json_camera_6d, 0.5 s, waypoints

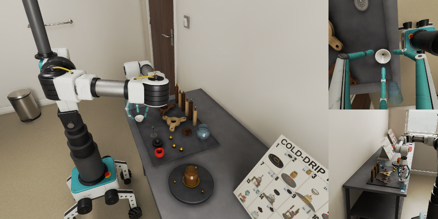R -154 32 1169, 5 82 56, -95 -13 28, 67, tips 0 -40 200, 34 20 199, -35 20 199. Base. Camera 1497, -5 -82 -57
{"arm": {"position": [-0.154, 0.032, 1.169], "rotation": [-0.310, 0.550, -0.776, -0.949, -0.134, 0.285], "gripper": 0.067, "thumb": [0.000, -0.040, 0.200], "index": [0.034, 0.020, 0.199], "middle": [-0.035, 0.020, 0.199]}, "base": [0.000, 0.000, 0.000]}

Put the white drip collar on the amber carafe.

{"arm": {"position": [-0.152, 0.051, 1.183], "rotation": [-0.310, 0.549, -0.776, -0.949, -0.135, 0.284], "gripper": 0.068, "thumb": [0.000, -0.040, 0.200], "index": [0.035, 0.021, 0.199], "middle": [-0.035, 0.021, 0.199]}, "base": [0.000, 0.000, 0.000]}
